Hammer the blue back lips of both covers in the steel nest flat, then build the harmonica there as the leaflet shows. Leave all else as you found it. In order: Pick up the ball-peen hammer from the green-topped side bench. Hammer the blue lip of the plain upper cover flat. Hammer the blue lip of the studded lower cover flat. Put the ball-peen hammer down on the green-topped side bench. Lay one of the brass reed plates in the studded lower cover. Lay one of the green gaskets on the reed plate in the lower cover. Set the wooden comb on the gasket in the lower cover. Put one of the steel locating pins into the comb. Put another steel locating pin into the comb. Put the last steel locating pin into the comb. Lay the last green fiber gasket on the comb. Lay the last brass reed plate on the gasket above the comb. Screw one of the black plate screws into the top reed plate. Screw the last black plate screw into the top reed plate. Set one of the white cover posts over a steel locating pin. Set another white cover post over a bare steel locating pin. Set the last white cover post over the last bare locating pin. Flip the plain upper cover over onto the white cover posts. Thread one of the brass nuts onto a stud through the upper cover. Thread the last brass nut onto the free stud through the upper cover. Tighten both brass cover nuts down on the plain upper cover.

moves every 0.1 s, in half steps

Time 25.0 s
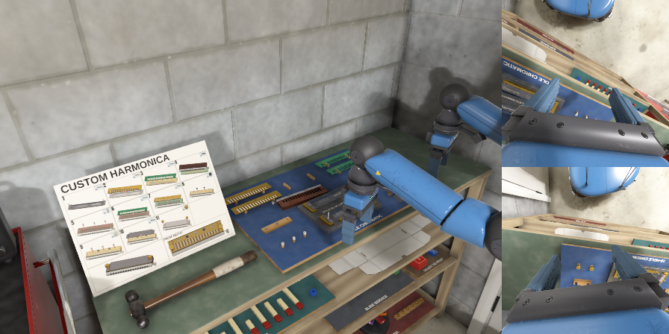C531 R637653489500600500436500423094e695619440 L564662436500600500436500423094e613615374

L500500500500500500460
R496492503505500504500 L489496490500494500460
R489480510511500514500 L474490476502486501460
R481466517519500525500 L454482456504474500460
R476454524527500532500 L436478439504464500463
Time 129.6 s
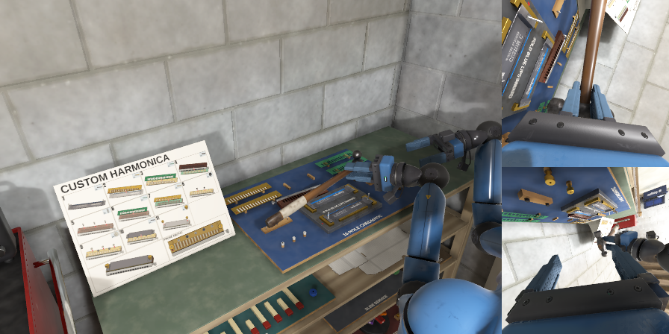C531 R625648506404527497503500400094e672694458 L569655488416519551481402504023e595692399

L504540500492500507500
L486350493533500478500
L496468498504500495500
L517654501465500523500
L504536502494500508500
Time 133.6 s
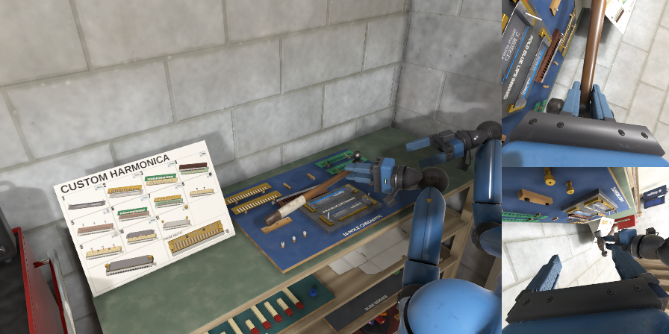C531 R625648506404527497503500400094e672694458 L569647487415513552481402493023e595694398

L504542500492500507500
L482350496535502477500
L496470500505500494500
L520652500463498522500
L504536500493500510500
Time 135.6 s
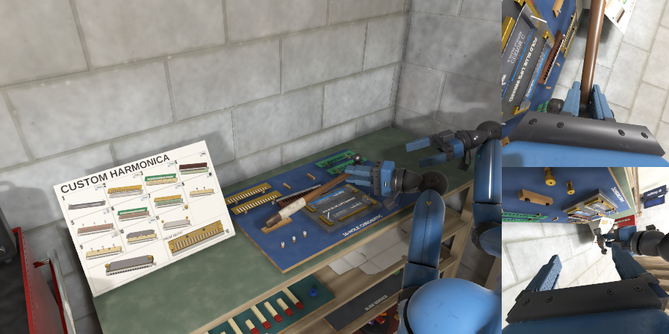C531 R625648506404527497503500400094e672694458 L569655487415513551484401499023e595694398

L504540500492500507500
L484350497535502477500
L494468499505500494500
L520654500463500522500
L506538501491500509500
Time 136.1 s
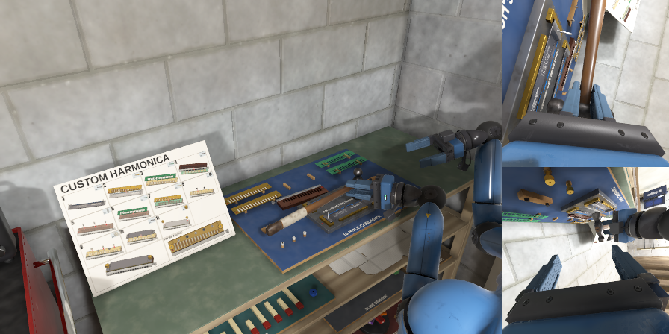C531 R625648506404527497503500400094e672694458 L571668487414511550491401508023e594699394

L484350497534500479500
L494470499505500494500
L518654500463500522500
L504538500494500508500
L481326498541502475500
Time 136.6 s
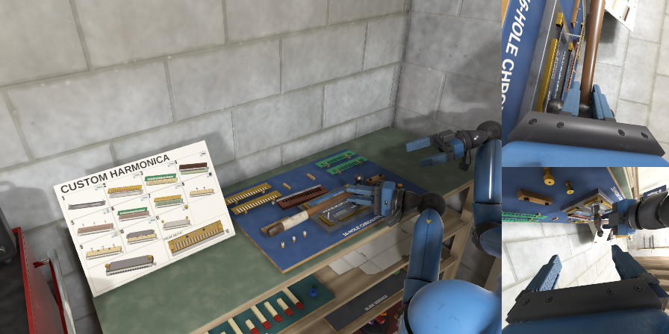C531 R625648506404527497503500400094e672694458 L571664487414512550489401504023e594698395

L478328496538500476500
L492434494
L499492497503500504500
hold
hold
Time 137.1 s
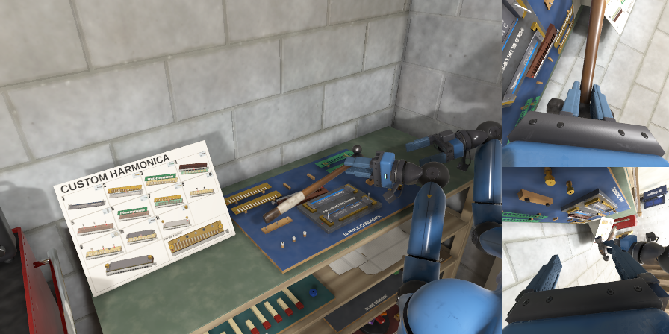C531 R625648506404527497503499400094e672694458 L568642487416512552479403488023e595689401

hold
L503498499
L504520502494500504500
L516634503466500520500
L525712503451500530500
L506540501493500506500
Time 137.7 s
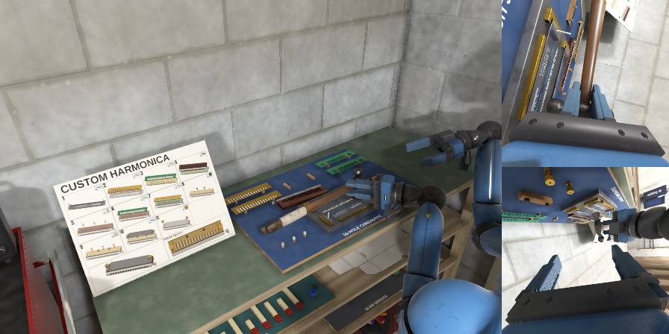C531 R625648506404527497503500400094e672694458 L571668488414511550492401509023e594699394

L484350497535500477500
L494470499504500495500
L518652500463500522500
L505538498494500508500
L484350497534502479500
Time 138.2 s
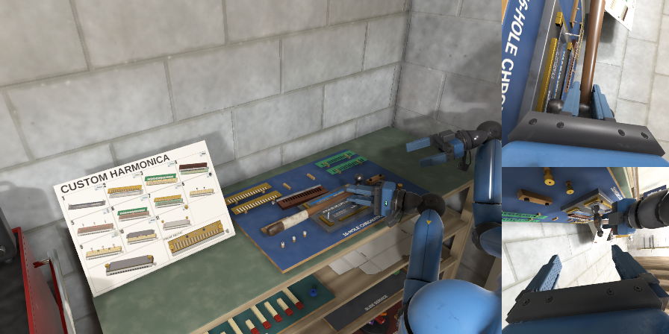C531 R625648506404527497503500400094e672694458 L571664487414511550490401505023e594698394

L493468501505500494500
L518652500463500522500
L507538499494500508500
L484350497535500477500
L493468501505500494500
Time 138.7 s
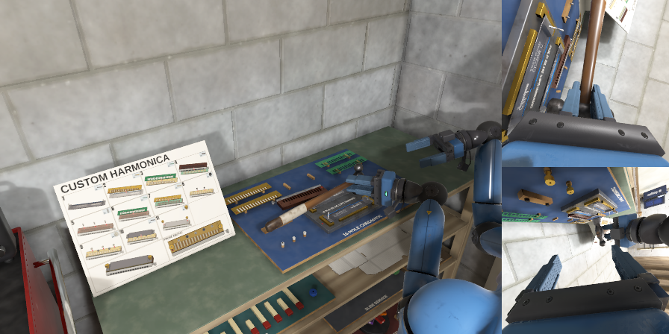C531 R625648506404527497503500400094e672694458 L569653487415513551483402496023e595693398

L518654500463500522500
L507540499491500509500
L484350497534502479500
L493468501505500494500
L518654500463500522500
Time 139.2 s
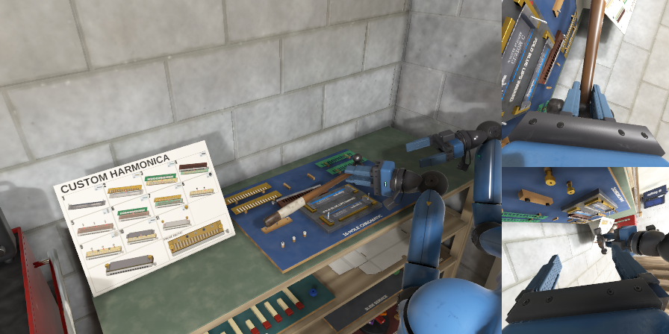C531 R625648506404527497503499400094e672694458 L569650487415513552482402495023e595694398

L507540499493500510500
L484350497536500479500
L493468501505500494500
L518654500463500522500
L507538499494500508500
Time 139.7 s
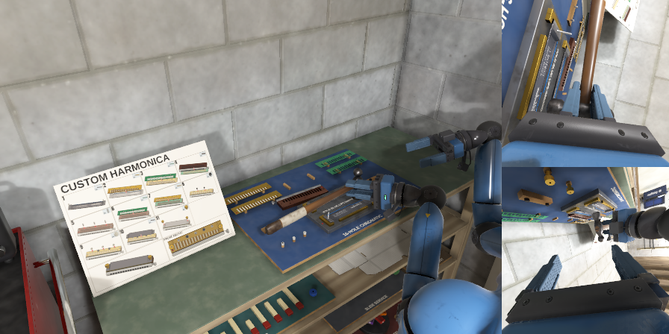C531 R625648506404527497503500400094e672694458 L571668487414511549492401508023e594699394

L484350497535502477500
L493470501503500493500
L518654500463500522500
L507538499493500510500
L484350497534500479500
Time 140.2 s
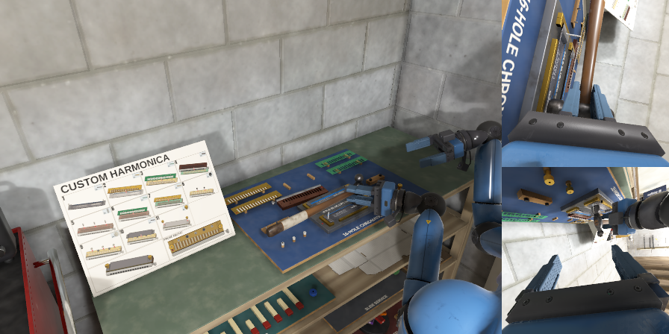C531 R625648506404527497503500400094e672694458 L571665487414512550490401505023e594698394

L493468501504500495500
L520654500463500522500
L507540499494500508500
L479326497541502475500
L477328498538500476500
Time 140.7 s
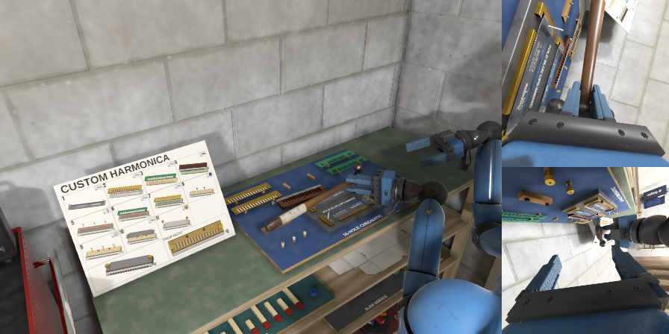C531 R625648506404527497503499400094e672694458 L569651488415513552482402495023e595693399

L492434494515500492500
L501492498504500502500
hold
hold
hold
L501498498
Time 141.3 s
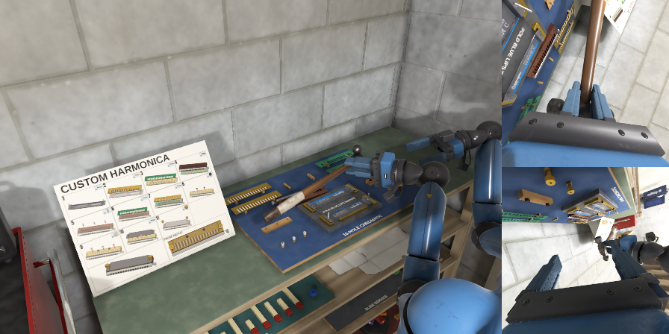C531 R625648506404527497503499400094e672694458 L568643487416512552478403488023e595689401

L503522499494500504500
L516636503466500520500
L527712504450500532500
L506540501490500506500
L484350497533502476500
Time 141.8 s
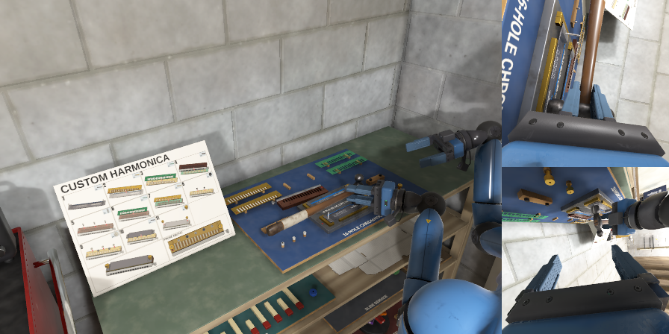C531 R625648506404527497503500400094e672694458 L571668488414511550492401508023e594698395

L494470499505500494500
L518652500465500523500
L504536500494500508500
L483350499533500476500
L493468501503500493500
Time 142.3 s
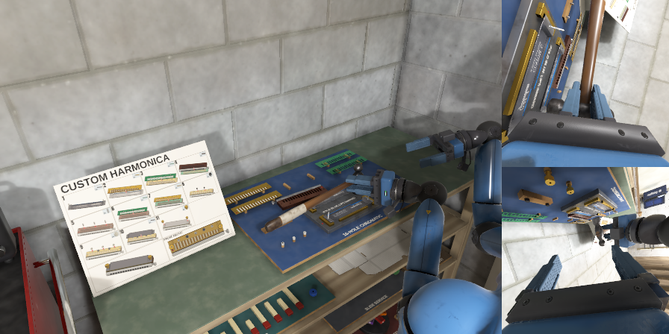C531 R625648506404527497503500400094e672694458 L569653488415514551483402497023e595693399

L518654500463500522500
L505538498494500508500
L484350497535502477500
L496468500505500494500
L520654500462498524500
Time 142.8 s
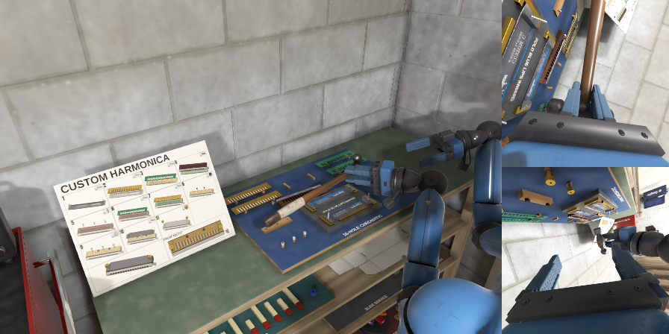C531 R625648506404527497503499400094e672694458 L569650488416514552481402496023e595694398

L504540500493500510500
L482352496535502477500
L494468499503500493500
L520652500463500522500
L506538501494500508500
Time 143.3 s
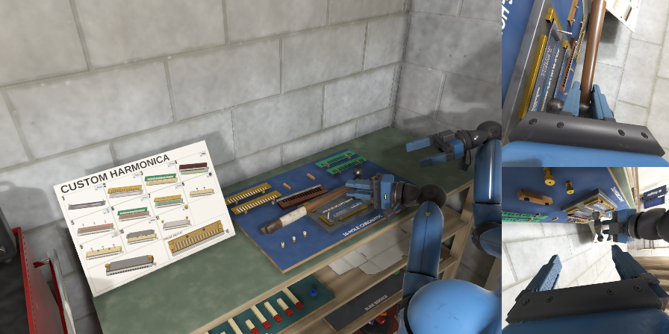C531 R625648506404527497503500400094e672694458 L570663488415515550487401507023e594699394

L484352497535502477500
L494468499504500495500
L518654500464498525500
L504538500494500508500
L484352497533502476500
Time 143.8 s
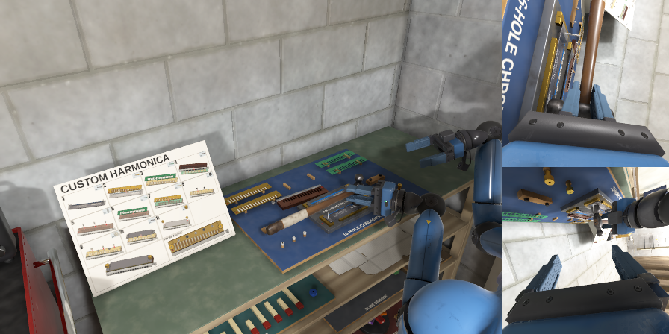C531 R625648506404527497503500400094e672694458 L571665488414511550490401506023e594698395

L494468499503500493500
L518652500465500523500
L506538501494500508500
L484350497535500477500
L494468499504500495500
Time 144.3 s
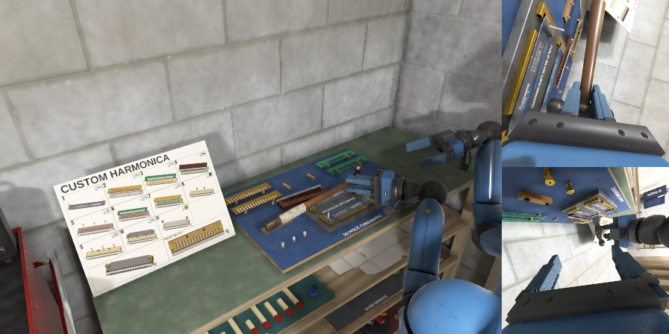C531 R625648506404527497503500400094e672694458 L569653488415514551482402497023e595693399

L518654500465500523500
L507540499494500508500
L481328498541502475500
L477326498538500476500
L492432494
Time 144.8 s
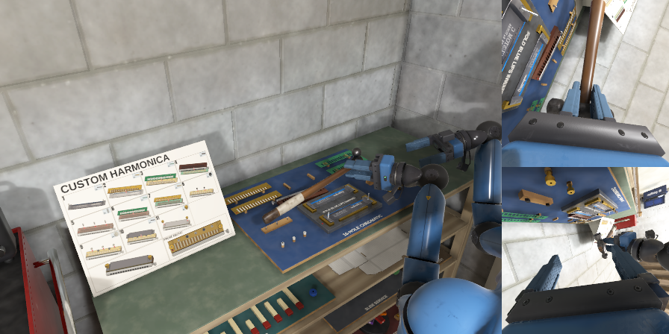C531 R625648506404527497503500400094e672694458 L568644488416514552478403491023e595689402

hold
hold
L501498498502500501500
L501498498
hold
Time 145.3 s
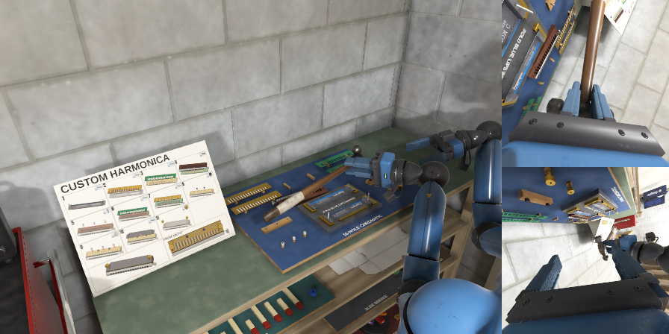C531 R625648506404527497503500400094e672694458 L568643487416513552478403489023e595689401

hold
hold
L504520495496500505500
L519634498469500519500
L527710499451500530500
L504540500492500507500
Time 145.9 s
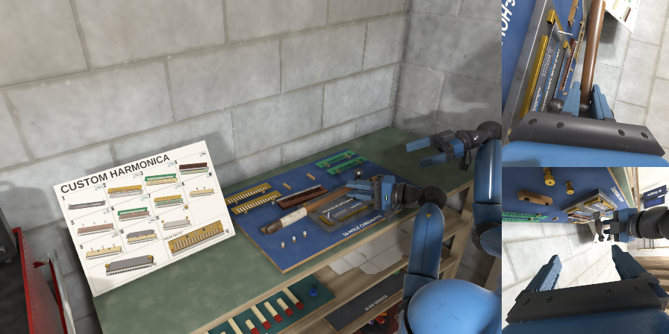C531 R625648506404527497503500400094e672694458 L571668487414512549491401509023e594699394

L481350498535500477500
L496468500504500495500
L520652500465500523500
L504536500494500508500
L481350498533502476500
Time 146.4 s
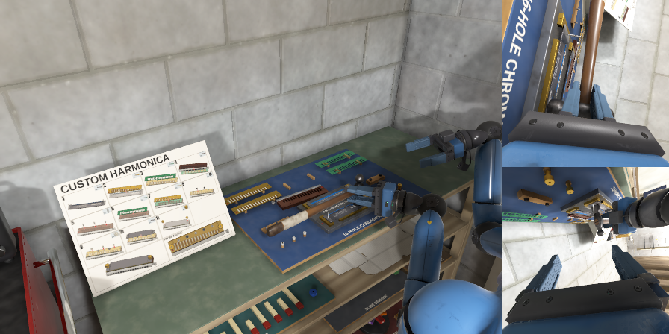C531 R625648506404527497503500400094e672694458 L571665487414511550490401505023e594698394

L493466501505500494500
L519654498465500523500
L507538499493500510500
L483350499534500479500
L493468501505500494500
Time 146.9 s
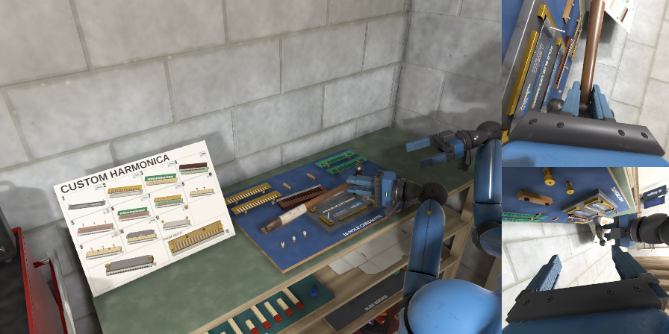C531 R625648506404527497503500400094e672694458 L570653487415513551483402497023e595693398

L519654498463500522500
L507538499493500510500
L483350499535502477500
L493468501505500494500
L519654498463498522500
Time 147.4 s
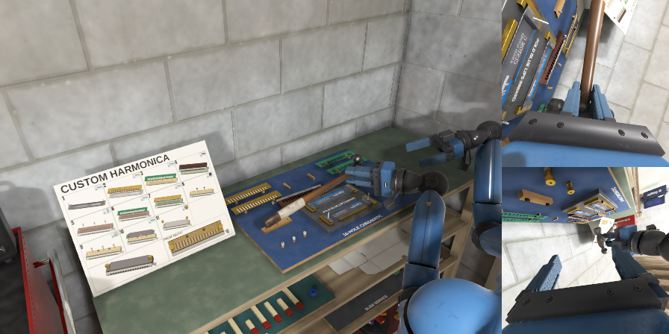C531 R625648506404527497503500400094e672694458 L570656487415514551483401500023e595694397

L507538499494500508500
L483350499534502479500
L493468501504500495500
L519652498463500522500
L507538499494500508500
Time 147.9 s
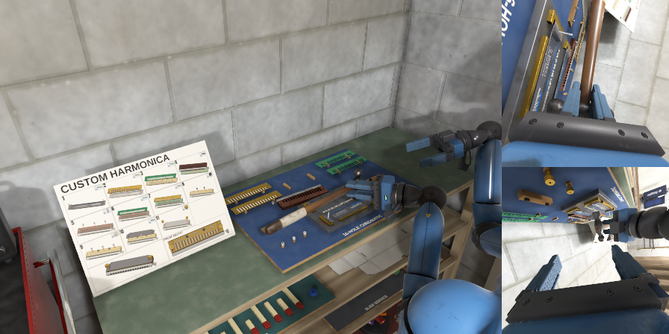C531 R625648506404527497503500400094e672694458 L571668487414512549491401510024e594699394

L483350499535500477500
L493470501505500494500
L519654498465500523500
L505538498493500510500
L483350499533502478500
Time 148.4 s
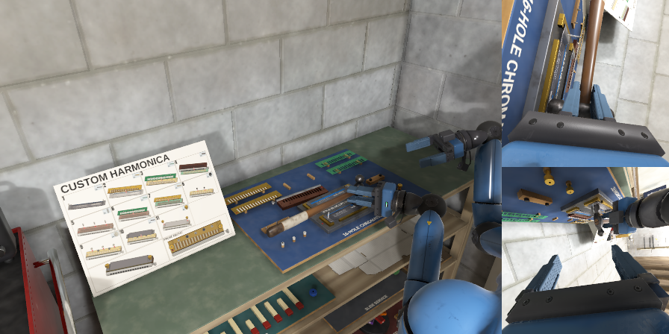C531 R625648506404527497503500400094e672694458 L571665487414511550490401505023e594698394

L495468502505500494500
L521654499465500523500
L505540498493500510500
L479328497539500474500
L477328498539500474500
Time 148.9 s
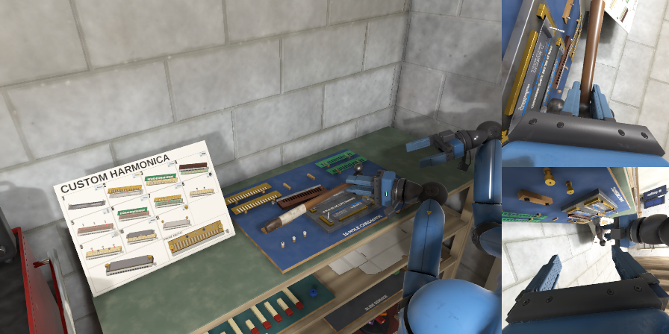C531 R625648506404527497503499400094e672694458 L569651487415513551482402496023e595693399

L492432494
hold
hold
hold
hold
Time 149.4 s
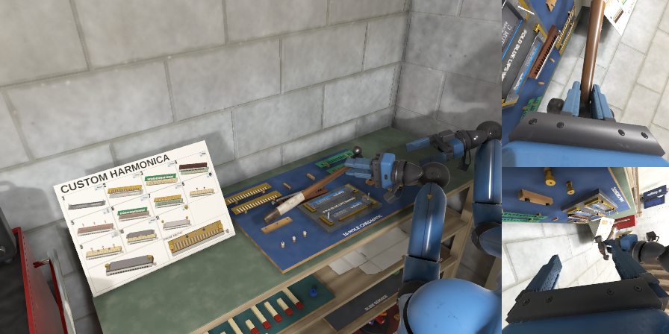C531 R625648506404527497503500400094e672694458 L568643487416513552478403489023e595689401

hold
L500498500498500499500
L503520504492502503500
L517634506466500520500
L527712504450500532500
L505540498490500506500
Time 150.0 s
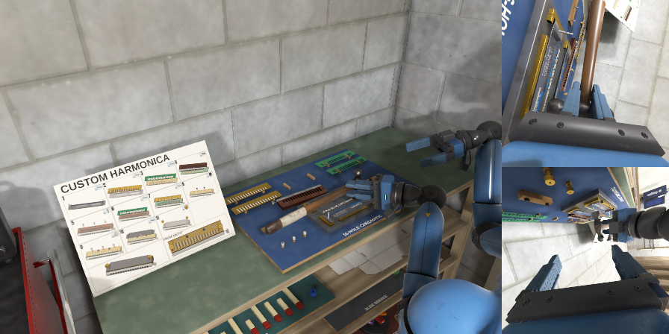C531 R625648506404527497503500400094e672694458 L571668488414513549491401510023e594699394

L484350497533502476500
L494468499505500494500
L518654500465500523500
L506538501493500510500
L484352497533500478500
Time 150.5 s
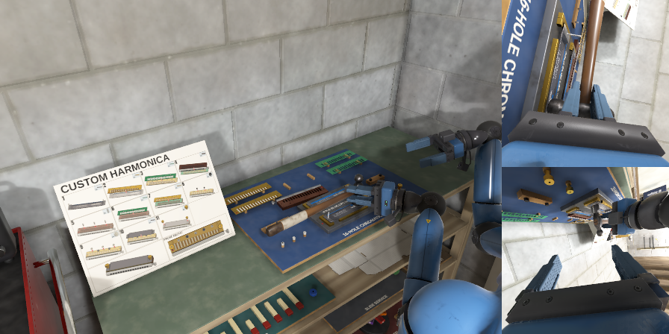C531 R625648506404527497503500400094e672694458 L571668487414512550492401509023e594698395

L494468499505500494500
L518650500465500523500
L504536500494500508500
L481328498539502474500
L477330498536500475500
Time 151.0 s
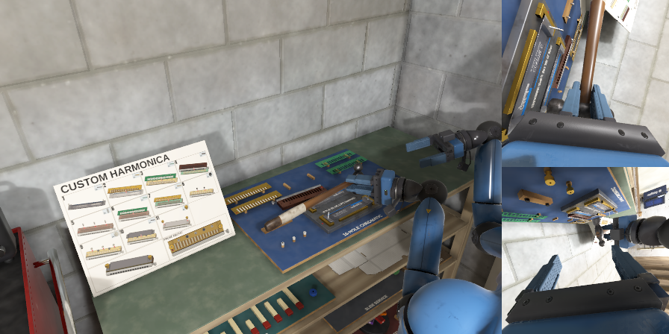C531 R625648506404527497503499400094e672694458 L569651488416514552481402497023e595692399

L492434494515500492500
hold
hold
hold
hold
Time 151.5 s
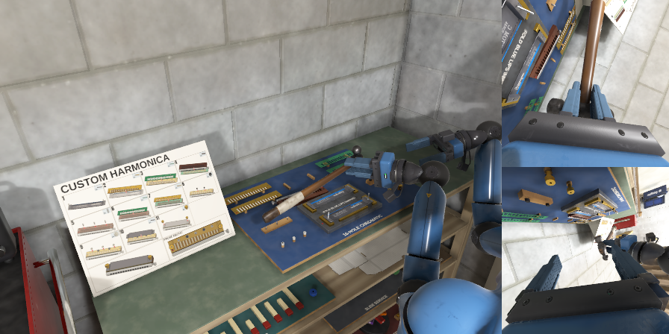C531 R625648506404527497503500400094e672694458 L568643487416515553477403491023e595689402

hold
L480494486500498504500
L461490475500496509500
L455490474499496511500
L466514479495496511500
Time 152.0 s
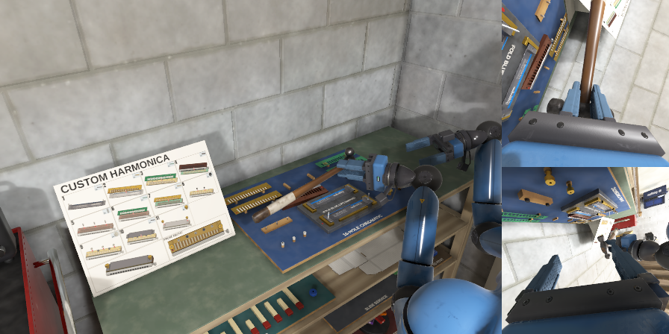C531 R625648506404527497503500400094e672694458 L560642483414510551483402492023e592692400

L492632489471498515500
L512714497455498516500
L505540498491498505500
L490346498532500489500
L497470501505500498500
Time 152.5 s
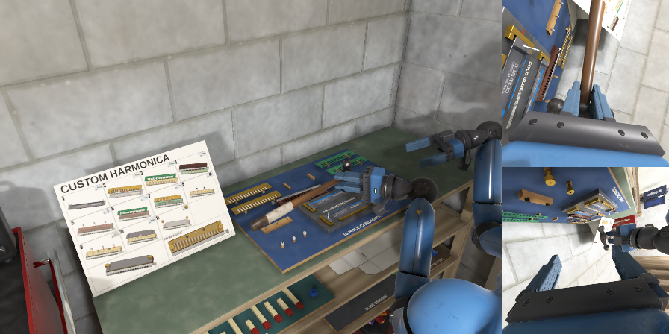C531 R625648506404527497503500400094e672694458 L560649482413510549486401497023e590698396

L513656500466500511500
L503538499493500506500
L487348499532502489500
L496466500504500495500
L513654500466500511500
